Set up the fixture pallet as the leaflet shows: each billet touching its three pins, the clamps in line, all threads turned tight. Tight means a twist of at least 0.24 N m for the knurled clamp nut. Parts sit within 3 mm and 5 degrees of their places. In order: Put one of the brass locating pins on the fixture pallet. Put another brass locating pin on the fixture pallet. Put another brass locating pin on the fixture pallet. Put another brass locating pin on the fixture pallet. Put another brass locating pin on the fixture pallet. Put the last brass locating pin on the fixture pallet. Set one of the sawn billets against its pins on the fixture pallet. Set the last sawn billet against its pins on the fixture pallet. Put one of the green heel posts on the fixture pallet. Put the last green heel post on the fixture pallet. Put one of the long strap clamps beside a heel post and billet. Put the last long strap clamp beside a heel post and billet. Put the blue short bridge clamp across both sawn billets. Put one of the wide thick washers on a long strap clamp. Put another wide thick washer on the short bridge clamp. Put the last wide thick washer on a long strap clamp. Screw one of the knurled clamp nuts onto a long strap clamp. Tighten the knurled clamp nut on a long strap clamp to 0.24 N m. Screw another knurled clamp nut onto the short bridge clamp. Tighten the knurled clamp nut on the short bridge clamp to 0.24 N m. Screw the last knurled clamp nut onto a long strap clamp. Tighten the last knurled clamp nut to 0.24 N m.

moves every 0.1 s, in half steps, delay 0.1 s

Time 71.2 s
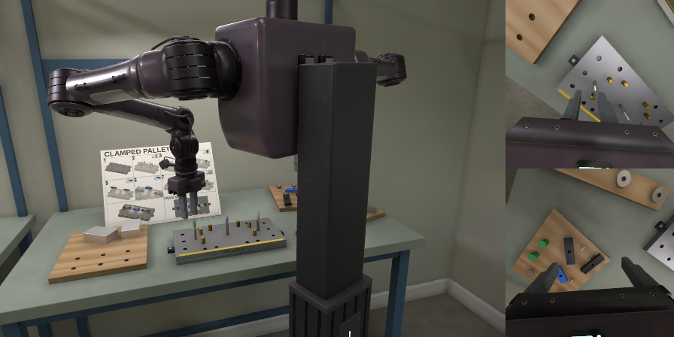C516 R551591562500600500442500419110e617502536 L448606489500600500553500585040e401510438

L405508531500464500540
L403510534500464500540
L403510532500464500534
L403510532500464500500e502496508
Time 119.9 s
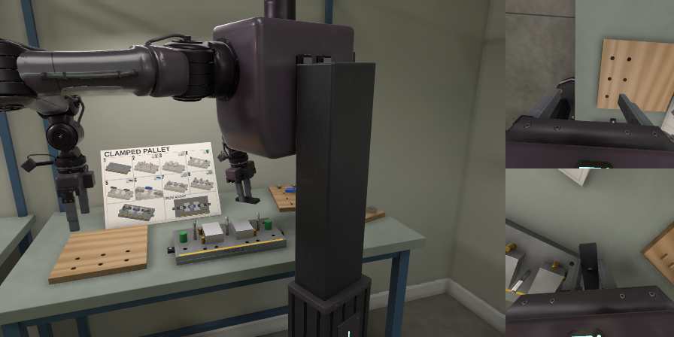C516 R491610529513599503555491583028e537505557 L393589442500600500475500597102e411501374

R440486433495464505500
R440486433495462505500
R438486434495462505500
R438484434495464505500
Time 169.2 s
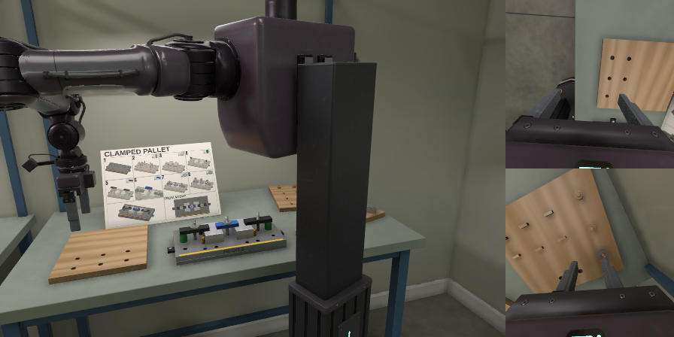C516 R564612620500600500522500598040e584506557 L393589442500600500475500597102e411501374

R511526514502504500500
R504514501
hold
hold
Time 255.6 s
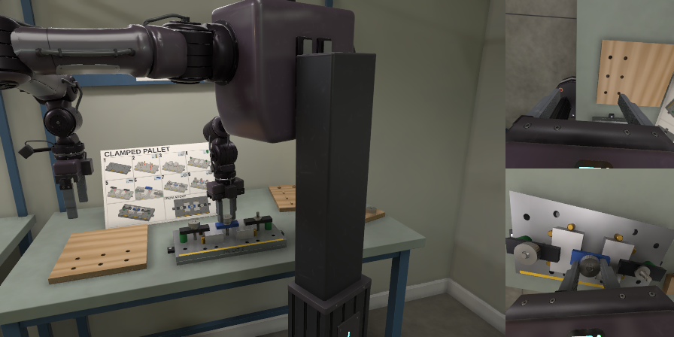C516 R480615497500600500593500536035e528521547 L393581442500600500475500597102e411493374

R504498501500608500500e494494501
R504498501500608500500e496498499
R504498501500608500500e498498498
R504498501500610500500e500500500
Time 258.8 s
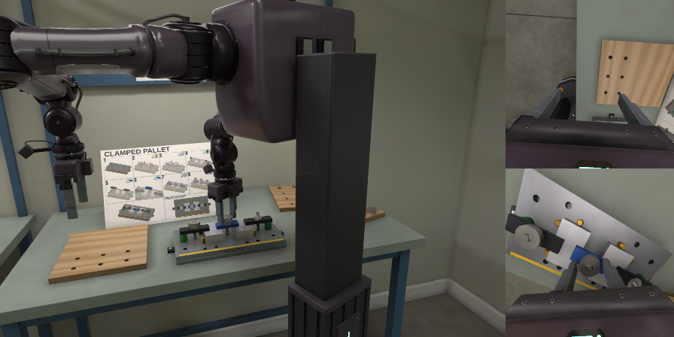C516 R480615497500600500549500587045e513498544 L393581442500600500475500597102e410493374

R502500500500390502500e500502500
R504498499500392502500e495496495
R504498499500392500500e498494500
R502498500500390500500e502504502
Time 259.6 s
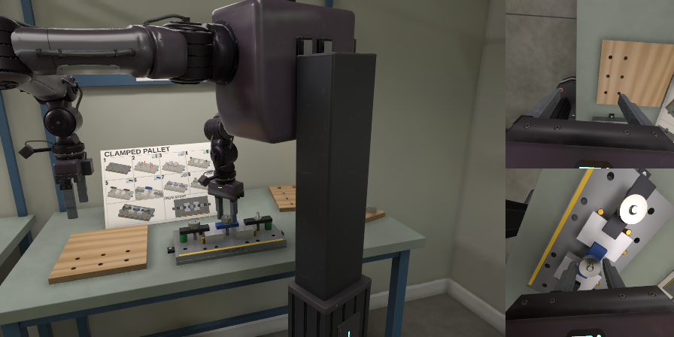C516 R480615497500600500408500540045e513498544 L393581442500600500475500597102e411493374

R504498499500392500500e497500497
R502500500500392500500
R502500500500392500500
R504498499500398500500
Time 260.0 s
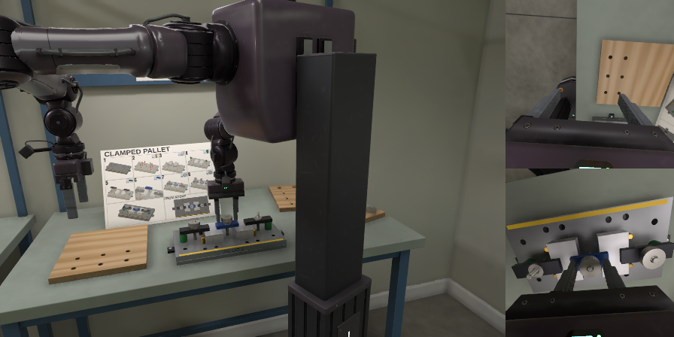C516 R480615497500600500409500459045e510494542 L393581442500600500475500597102e411493374

R504498499500436500500
hold
hold
R502498502500500500460
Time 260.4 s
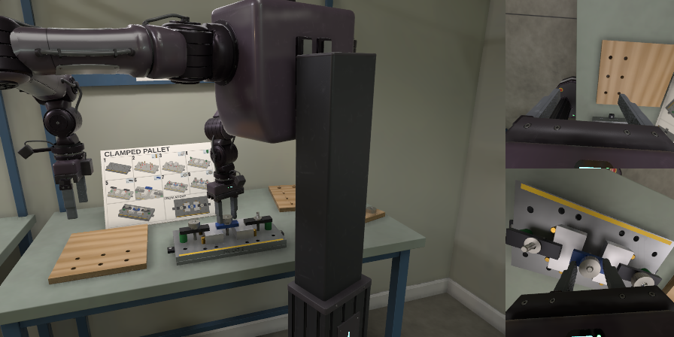C516 R480615497500600500424500435045e508491540 L393581442500600500475500597102e410493374

R502498502500500500460
R502500500500500500460
hold
R504500499500500500464
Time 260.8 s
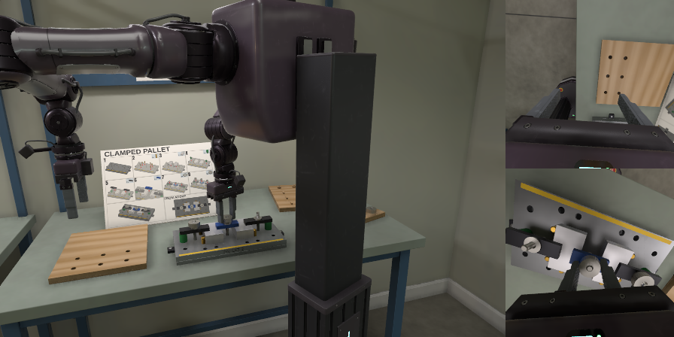C516 R480615497500600500424500435035e508491540 L393581442500600500475500597102e410493374

hold
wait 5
R504500499500546500500
R504500499500592500500
R504500499500608500500
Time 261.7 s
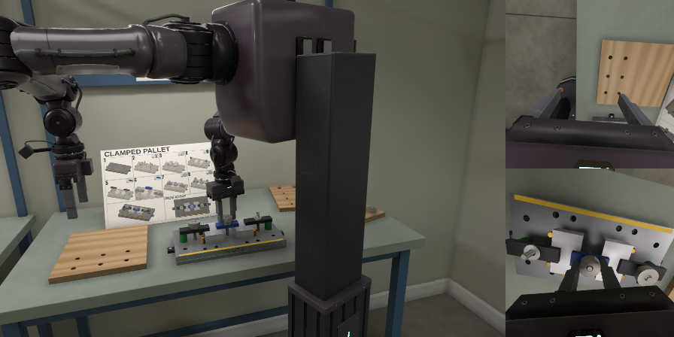C516 R480615497500600500407500464035e511495542 L393582442500600500475500597102e411493374

R504500499500610500500
R504500499500610500500
R504500499500610500500
R504500499500608500500
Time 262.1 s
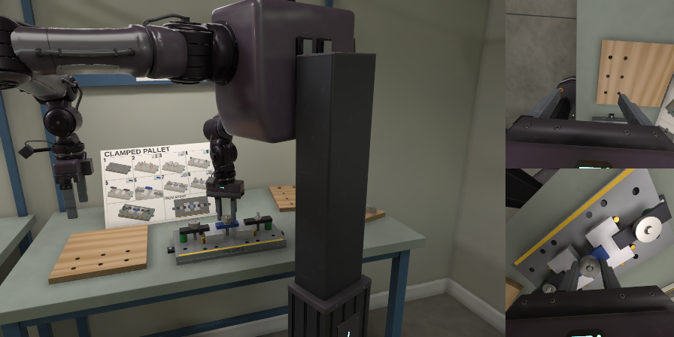C516 R480615497500600500411500546035e517504546 L393581442500600500475500597102e411493374

R504500499500608500500
R504500499500610500500
R504500499500610500500
R504500499500608500500
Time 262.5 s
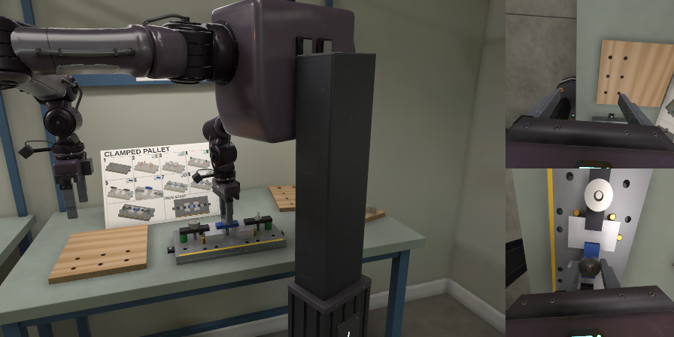C516 R480615497500600500474500597035e522512547 L393581442500600500475500597102e411493374

R504500499500608500500
R504500499500608500500
R504500499500608500500
R504500499500610500500e514524497
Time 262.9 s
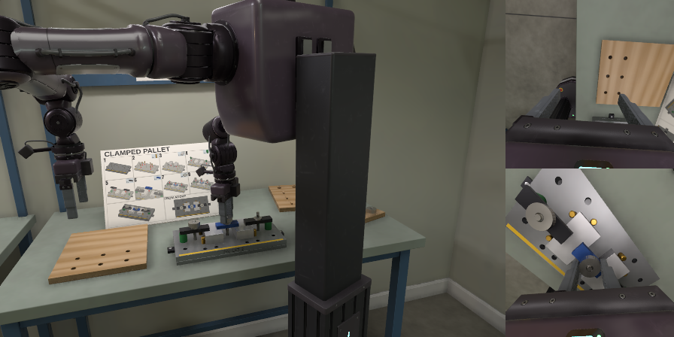C516 R480615497500600500553500585035e527520547 L393581442500600500475500597102e411493374

R504500499500610500500e502506500
R504500499500608500500e500502500
R504500499500608500500e498500498
R504500499500610500500e500504498
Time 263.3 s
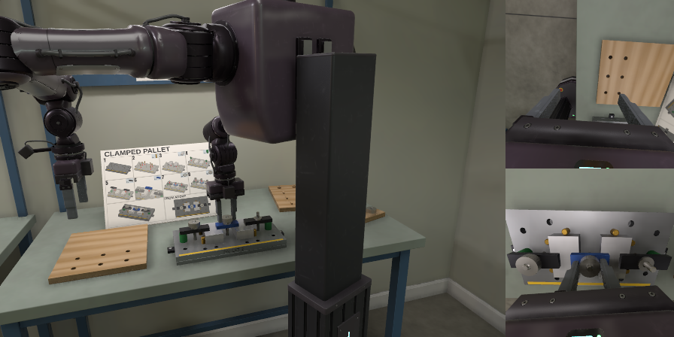C516 R480615497500600500598500517035e528521547 L393581442500600500475500597102e411493374

R504500499500610500500e498502498
R504500499500610500500e493496497
R504500499500608500500e498498498
R504500499500608500500e498500498
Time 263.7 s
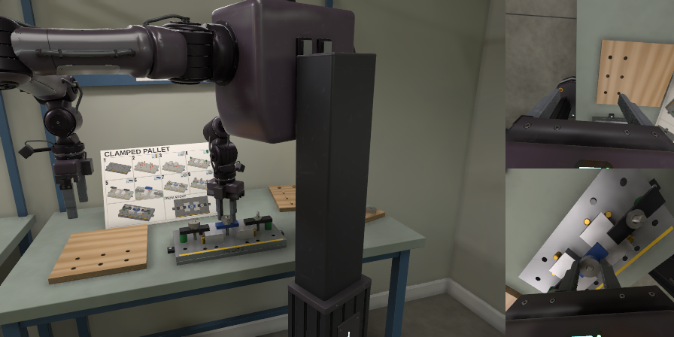C516 R480615497500600500579500439035e528521547 L393581442500600500475500597102e411493374

R504500499500608500500e500504498
R504500499500608500500e498502498
R504500499500610500500e500502500
R504500499500610500500e498500498
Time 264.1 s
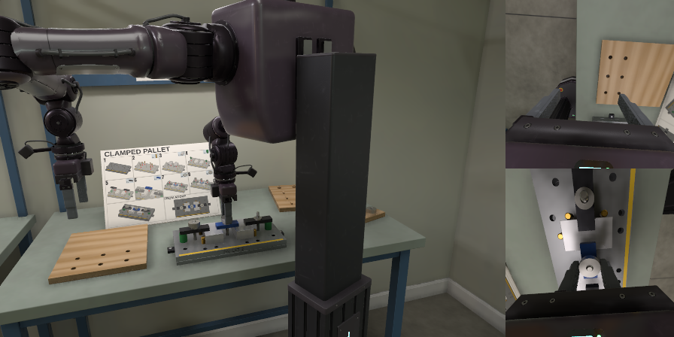C516 R480615497500600500508500400035e528521547 L393581442500600500475500597102e411493374

R504500499500602500510e498500498
R504500499500562500509
R504500499500522500500
hold
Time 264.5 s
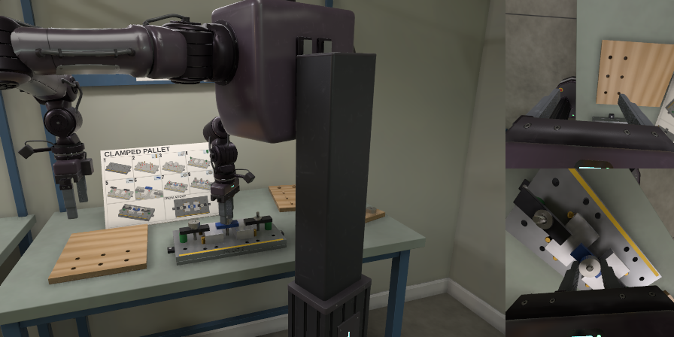C516 R480615497500600500460500408045e528522547 L393581442500600500475500597102e411493374

R502498500500492500500
R502498500500452500500
R502498500500412500500e482472504
R502498500500394500500
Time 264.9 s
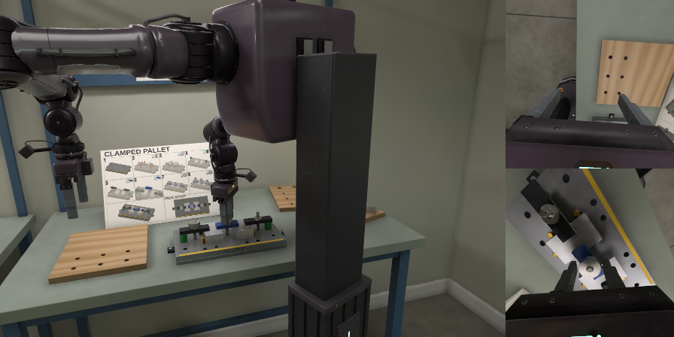C516 R480615497500600500494500400044e526519547 L393581442500600500475500597102e411493374

R502498502500392500500
R502498500500392500500e477464499
R502498500500390500500
R502498500500390500500
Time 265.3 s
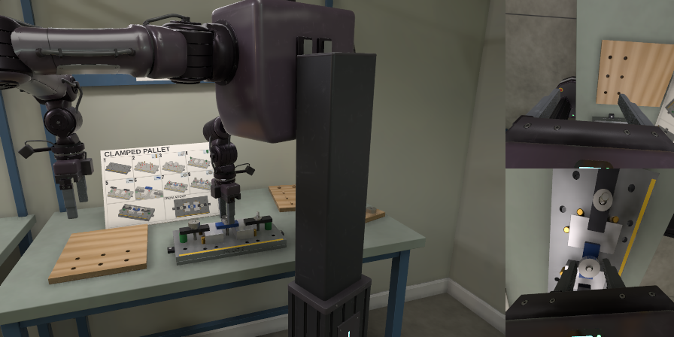C516 R480615497500600500569500428044e522511547 L393581442500600500475500597102e410493374

R504500499498392500500e476462495
R504500499498392500500
R502498500500392502500
R502498500500392502500
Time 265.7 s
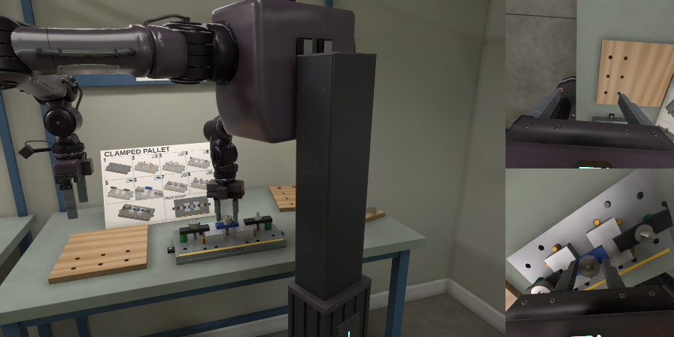C516 R480615497500600500600500503044e517503546 L393581442500600500475500597102e411493374

R502498500500392500500e472462484
R502498500500390500500e481476488
R504498499500390500500e498496498
R504500499500392500500e503502503
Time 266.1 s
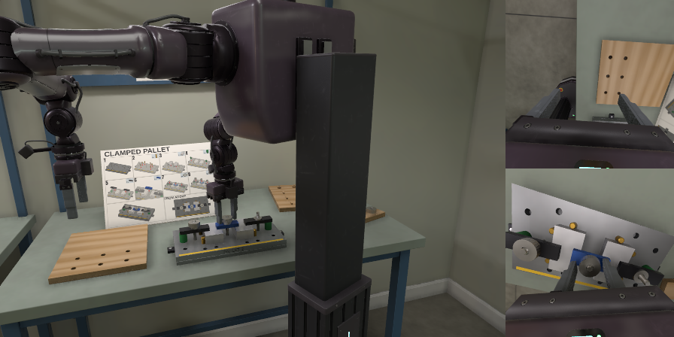C516 R480615497500600500565500576044e513499544 L393581442500600500475500597102e411493374

R502500502500392502500e500502500
R502498502500392500500e500498502
R504498499500390500500e500500500
R502500500500390500500e500502500
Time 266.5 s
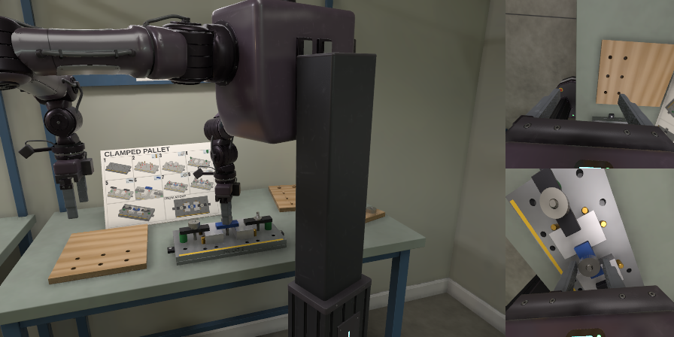C516 R480615497500600500488500599044e513499544 L393581442500600500475500597102e411493374

R504500499500392500500e498498498
R502498500500392500500e498498498
R502498500500390500500e500502500
R502500500500390500500e500500502
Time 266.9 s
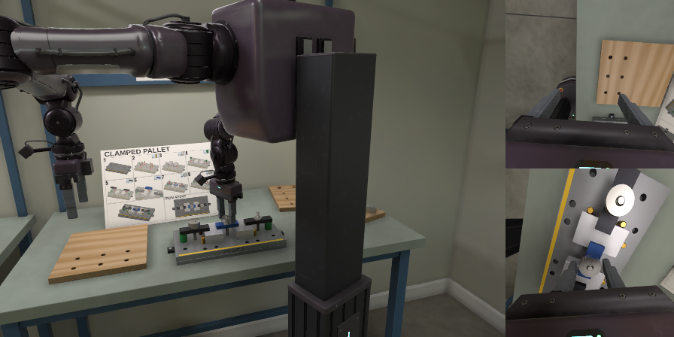C516 R480615497500600500418500558044e513499544 L393581442500600500475500597102e410493374

R504500499500392500500e498500498
R504498499500392500500e498498498
R502498500498392500500
R502498500500392500500
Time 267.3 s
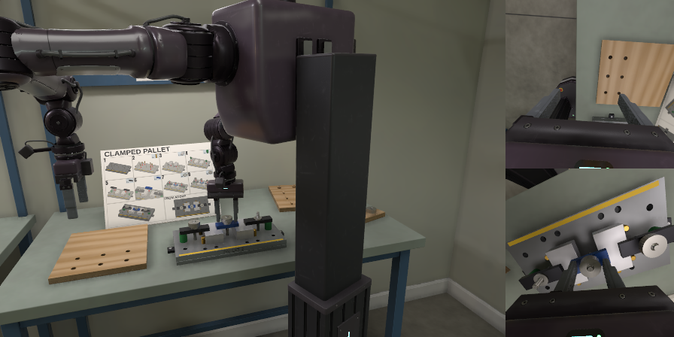C516 R480615497500600500402500479044e512497543 L393581442500600500475500597102e411494374

R502498500500398500500
R504500499500436500500
hold
hold
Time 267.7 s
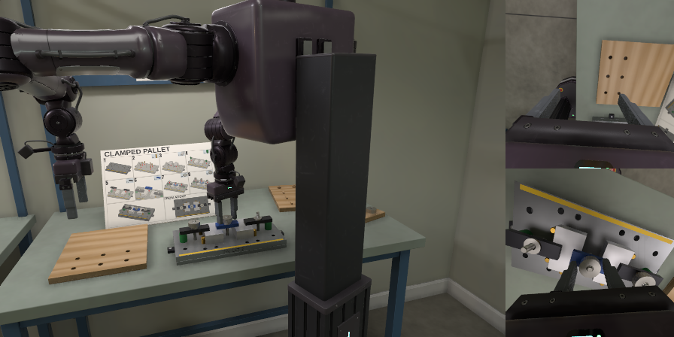C516 R480615497500600500424500435044e509492540 L393581442500600500475500597102e411494374

R502498502500500500460
R502498500500500500460
R502498498500500500460
hold
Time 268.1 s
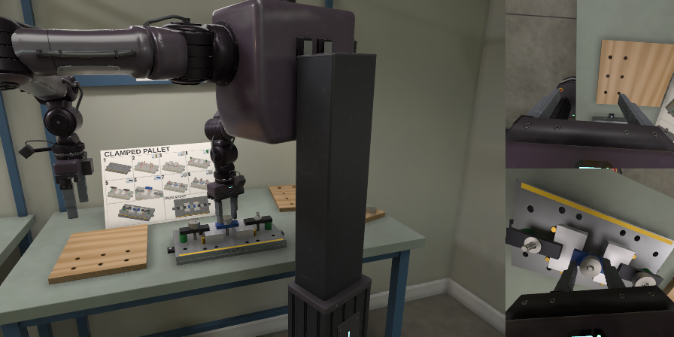C516 R480615497500600500424500435040e509492540 L393581442500600500475500597102e411494374

R502500500500500500460
hold
hold
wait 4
R504500501500544502500
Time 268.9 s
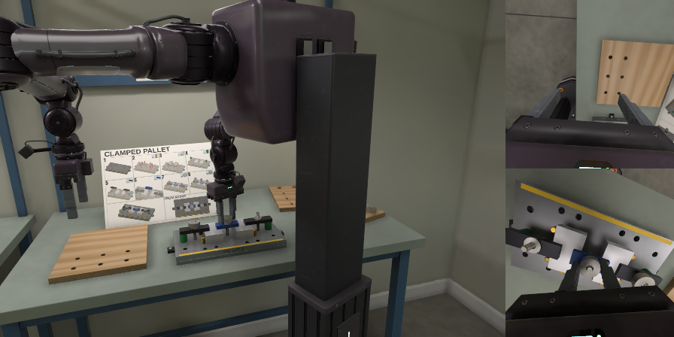C516 R480615497500600500424500435035e509492540 L393581442500600500475500597102e411494374

R504500501500588502500
R504500501500600500500
R504500501500602500500
R504500501500602500500
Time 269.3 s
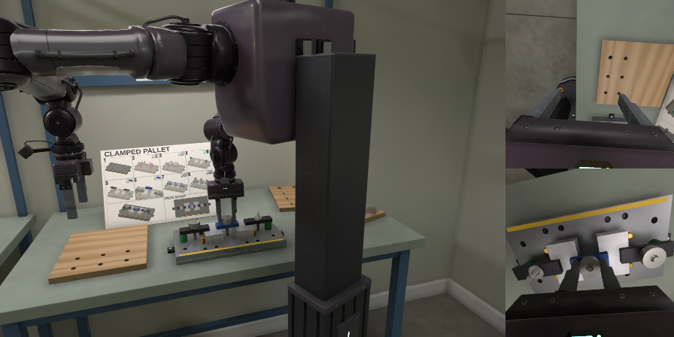C516 R480615497500600500400500501035e514499544 L393581442500600500475500597102e411494374

R504500501500602500500
R504500501500602500500
R504500501500602500500
R506500501500600500500
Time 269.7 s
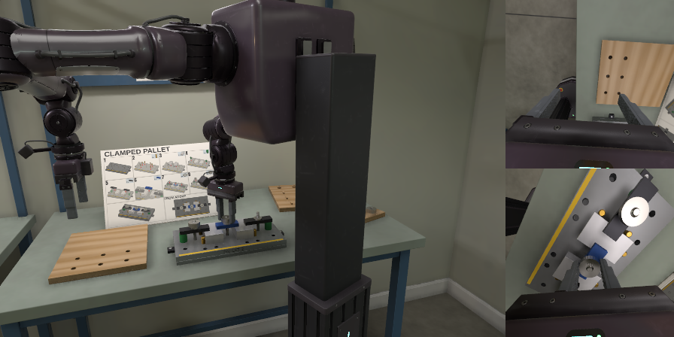C516 R480615497500600500429500571035e519507547 L393581442500600500475500597102e411494374

R506500501500600500500
R506500501500602500500
R506500501500602500500
R506500499500602500500
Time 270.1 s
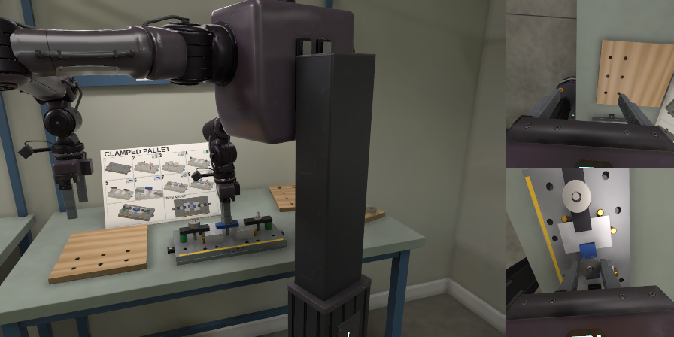C516 R480615497500600500499500600035e524515548 L393581442500600500475500597102e411494374

R506500499500602500500
R506500499500600500500
R506500499500602500500
R506500499500602500500e502504498
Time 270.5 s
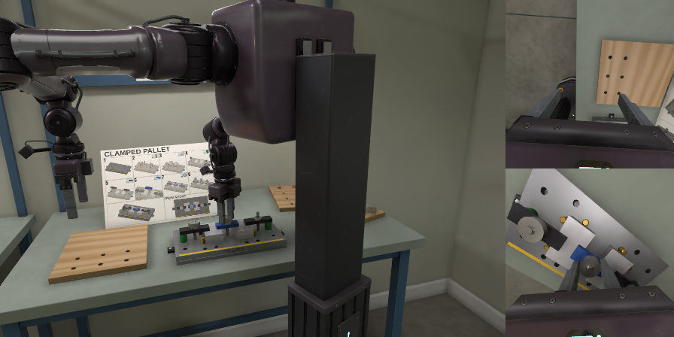C516 R480615497500600500569500572035e528522547 L393581442500600500475500597102e411494374

R506500499500600500500
R506500499500602500500e496498499
R506500499500602500500e496500499
R505500497500602500500e494496499
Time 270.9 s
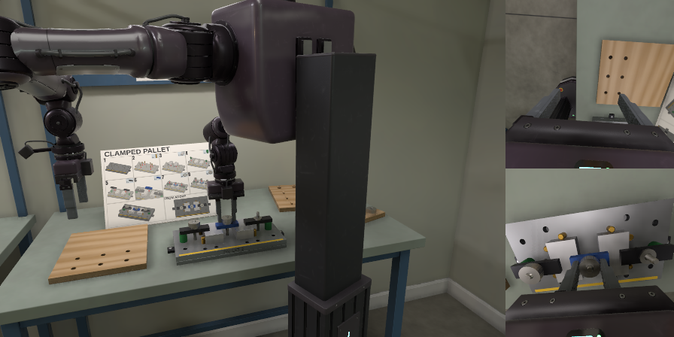C516 R480615497500600500600500504035e528521547 L393582442500600500475500597102e411493374

R505500497500604500500e500502498
R504500499500604500500e498498498
R504500499498604500500e500502498
R504498499500604500500e496498501
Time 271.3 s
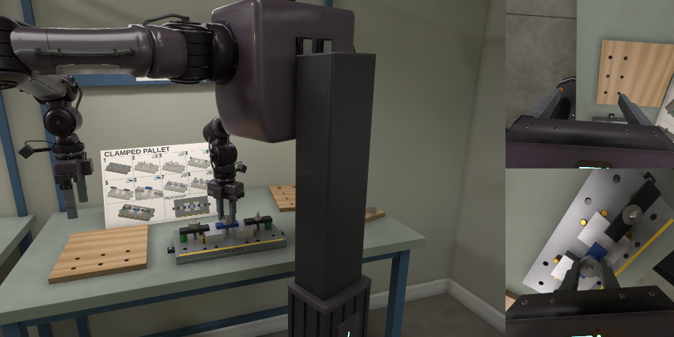C516 R480616497500600500574500433035e528521547 L393581442500600500475500597102e411493374

R504498499500598500500e498502498
R502498498500560500500
R502500498500522500500
hold
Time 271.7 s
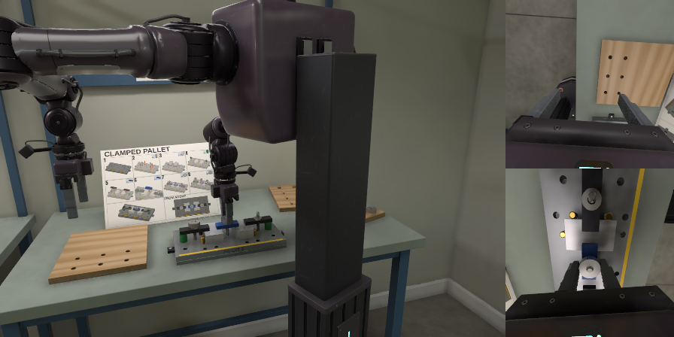C516 R480616497500600500537500407035e528522547 L393581442500600500475500597102e411493374

hold
R502500500500536500500e494492501
R502500500500564500500e496494501
R502498500500546502500
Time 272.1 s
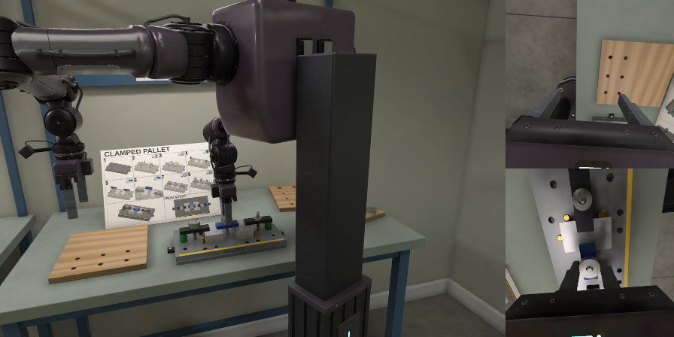C516 R480616497500600500515500401035e528521547 L393581442500600500475500597102e411493374

hold
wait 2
R502498500500504500511
hold
hold
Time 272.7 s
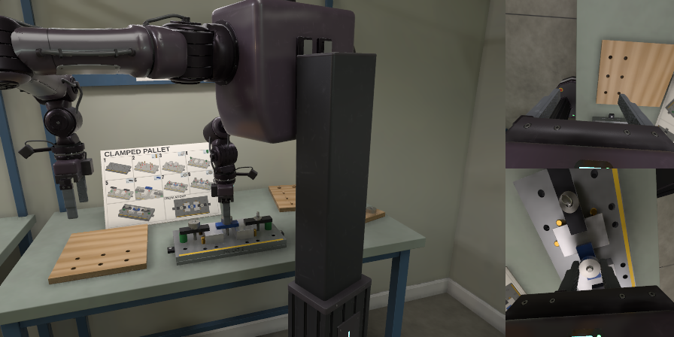C516 R480616497500600500507500400035e528521547 L393581442500600500475500597102e411493374

hold
hold
R504500499
R504488499500498500500e493484504
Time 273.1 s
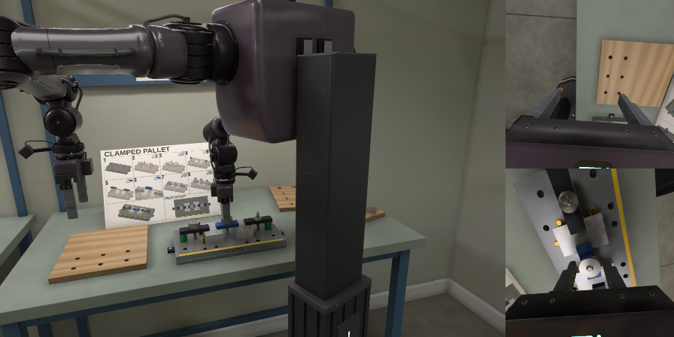C516 R480615497500600500506500400046e528522547 L393581442500600500475500597102e411493374

R504466499500496500500e486462509
R513452503500488500500e490442519
R533454511500474500500e501432524
R557470518500466500506e527448529
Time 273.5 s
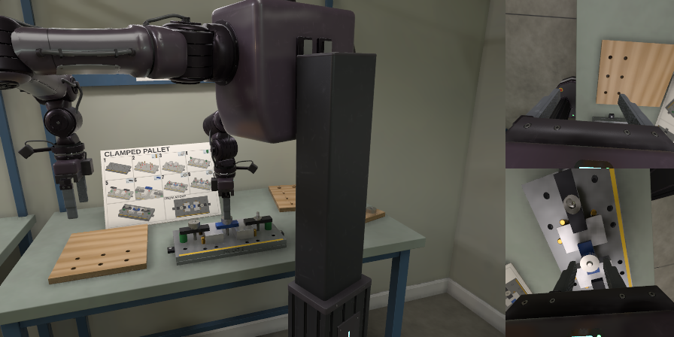C516 R482608498500600500513500401046e527510551 L393582442500600500475500597102e411493374

R579490525500462500500e554470533
R589502529500462500500e566482530
R591504531500462500500e574482529
R591504531500462500500
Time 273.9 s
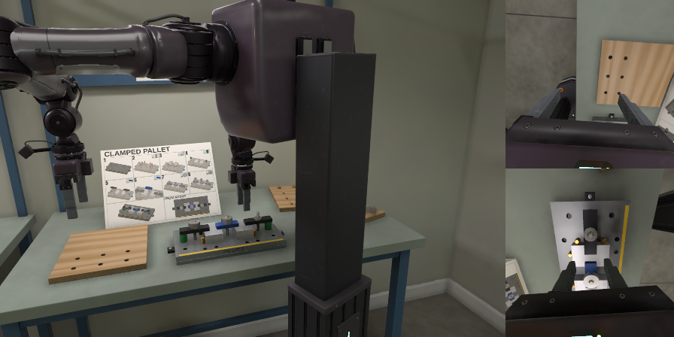C516 R498606503500600500541500409052e541505557 L393581442500600500475500597102e410493374

R590504529500462498500
R589504529500462500500
R589504529500464500500e618500505
R590504529500464500500e643514489
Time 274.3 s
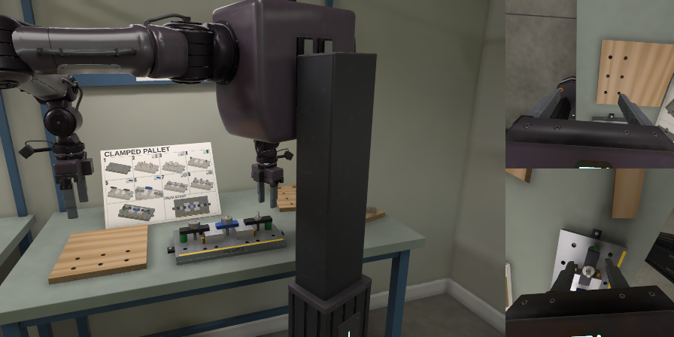C516 R518607510500600500565500424052e564502561 L393581442500600500475500597102e411493374

R593506531500462500500e656512472
R593506531500460500500e652500456
R593506531500462500500e642488440
R589504529500462500500e633480427
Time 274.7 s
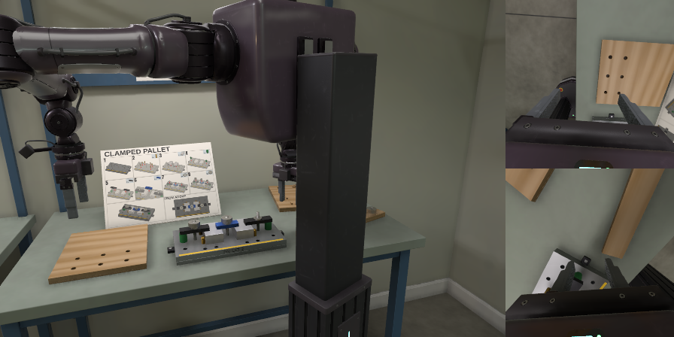C516 R537608517500600499584500446052e598503551 L394581442500600500475500597102e411493374

R589504529500462500500
R591504531502462500500
R589506529502460500500
R590506529500460500500
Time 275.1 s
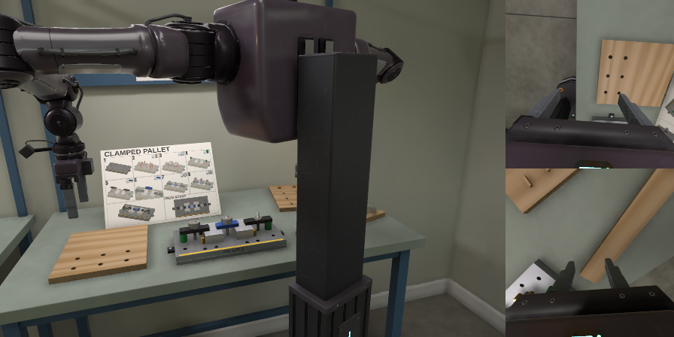C516 R557609524500600500596500472052e620495532 L393581442500600500475500597102e410493374

R590504529500462500500
R589504529500462502500
R589504529500462500500e531474436
R589504529500462500500
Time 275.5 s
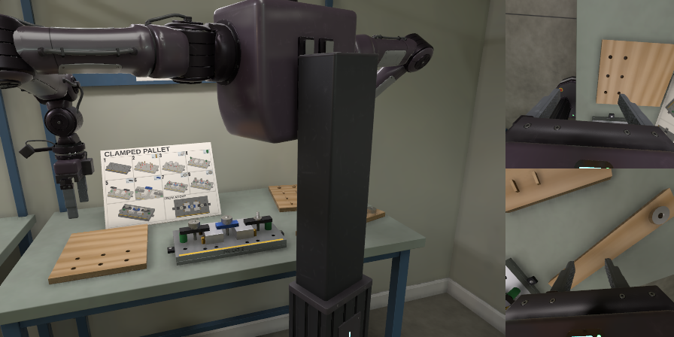C516 R577611530500600500600500500052e630487516 L393581442500600500475500597102e410493374

R589506529500462500500
R590506529500460500500
R589504529500460500500e506482474
R586506528500462500500e504486483
